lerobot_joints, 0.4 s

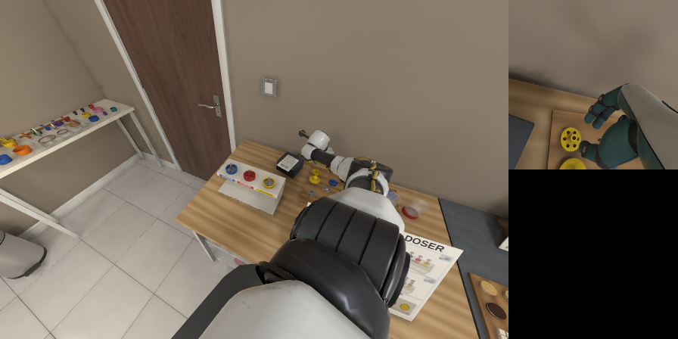R joints -14 65 60 33 -59 90, 219 -799 111, 0 0 -100, -17 -98 0, 24, tips 15 27 125, 23 66 126, 6 66 126, -10 40 66, -21 39 59. Torso joints 455. Base. Head -49 47. Camera 42 -68 757, 45 -51 -73, -75 -66 0
{"j1.pos": -13.6, "j2.pos": 64.9, "j3.pos": 60.4, "j4.pos": 33.2, "j5.pos": -59.4, "j6.pos": 90.5, "grip.pos": 25, "thumb_x.pos": 14.9, "thumb_y.pos": 27.5, "thumb_z.pos": 124.6, "index_x.pos": 23.4, "index_y.pos": 66.1, "index_z.pos": 125.5, "middle_x.pos": 6.4, "middle_y.pos": 66.1, "middle_z.pos": 125.6, "ring_x.pos": -10.2, "ring_y.pos": 40.4, "ring_z.pos": 66.0, "little_x.pos": -21.0, "little_y.pos": 39.0, "little_z.pos": 59.5, "t1.pos": 454.9, "forward.pos": 0.0, "left.pos": 0.0, "turn_left.pos": 0.0, "pan.pos": -48.9, "tilt.pos": 46.8}

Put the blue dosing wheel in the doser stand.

{"j1.pos": -17.2, "j2.pos": 65.7, "j3.pos": 57.5, "j4.pos": 36.2, "j5.pos": -62.2, "j6.pos": 99.6, "grip.pos": 25, "thumb_x.pos": 14.8, "thumb_y.pos": 27.5, "thumb_z.pos": 124.6, "index_x.pos": 23.4, "index_y.pos": 66.1, "index_z.pos": 125.5, "middle_x.pos": 6.4, "middle_y.pos": 66.2, "middle_z.pos": 125.6, "ring_x.pos": -10.3, "ring_y.pos": 40.4, "ring_z.pos": 65.4, "little_x.pos": -20.6, "little_y.pos": 39.1, "little_z.pos": 59.5, "t1.pos": 455.0, "forward.pos": 0.1, "left.pos": 0.0, "turn_left.pos": 0.0, "pan.pos": -48.9, "tilt.pos": 46.8}
